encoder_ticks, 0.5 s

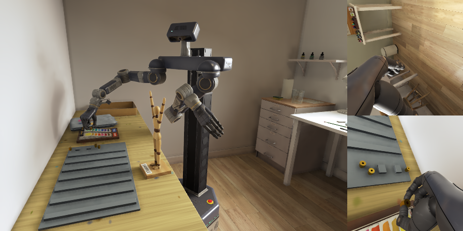R joints 73 87 -108 89 88 -35 -2, 520 -348 84, -1 0 -100, 95 32 -1, 3, tips 18 33 106, 18 59 108, 6 44 64, -10 41 58, -22 42 52. L joints -69 46 81 135 -95 -93 -35, 199 342 186, -70 29 -65, -58 -76 29, 96, tips 15 12 123, 21 -106 124, 4 -106 125, -13 -107 122, -28 -104 102. Torso joints 516. Base. Camera 1057 882 533, -70 -66 -27, -69 72 1
2877,3035,818,3063,3053,1647,2021,3,18,33,106,18,59,108,6,44,64,-10,41,58,-22,42,52,1263,2567,2969,3584,963,987,1648,96,15,12,123,21,-106,124,4,-106,125,-13,-107,122,-28,-104,102,516,0,0,2048

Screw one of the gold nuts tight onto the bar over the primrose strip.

2825,2931,929,2808,3247,1519,1585,0,18,36,105,19,55,106,7,44,64,-11,42,58,-21,42,52,1263,2567,2971,3585,964,988,1647,96,15,12,123,21,-106,124,4,-106,125,-13,-107,122,-28,-104,102,516,0,0,2048
